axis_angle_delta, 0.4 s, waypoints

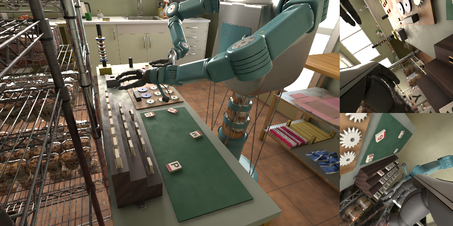R 440 -153 194, 100 2 -8, -3 100 -8, 35, tips 15 21 125, 21 71 125, 4 72 126. L 616 -2 185, 97 -4 -24, 3 100 -6, 51, tips 15 -14 125, 21 -80 126, 4 -80 125. Base. Camera 678 732 501, -30 -79 -53, -94 33 3

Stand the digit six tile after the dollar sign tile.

right position: 0.0 0.0 0.0; gripper: 3.5; thumb: 0.0 0.0 0.0; index: 0.0 0.0 0.0; middle: 0.0 0.0 0.0
left position: -4.5 0.9 -0.6; rotation: -0.21 0.98 0.01 25.5; gripper: 5.1; thumb: 0.0 0.0 0.0; index: 0.0 0.0 0.0; middle: 0.0 0.0 0.0
base: 0.0 0.0 0.0
